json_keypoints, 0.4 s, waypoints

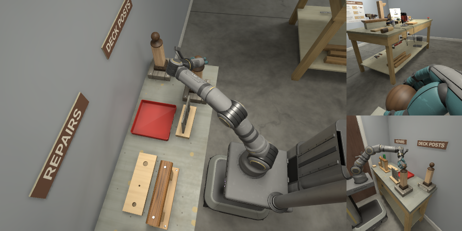R 409 -411 1075, 14 -72 -68, -98 -18 -1, 37, tips 17 16 105, 19 65 105, 3 66 104. Base. Camera 319 301 1879, 16 -42 -89, -97 -21 -8
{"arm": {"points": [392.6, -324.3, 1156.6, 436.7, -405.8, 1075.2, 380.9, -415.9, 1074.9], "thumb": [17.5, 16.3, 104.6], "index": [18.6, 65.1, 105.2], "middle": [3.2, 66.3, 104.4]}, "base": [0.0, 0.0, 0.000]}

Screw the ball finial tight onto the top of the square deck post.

{"arm": {"points": [394.3, -319.0, 1157.4, 432.8, -403.1, 1076.7, 382.1, -410.5, 1076.5], "thumb": [18.3, 16.2, 104.6], "index": [19.3, 65.0, 105.2], "middle": [4.2, 66.2, 104.3]}, "base": [-0.1, -0.1, 0.000]}
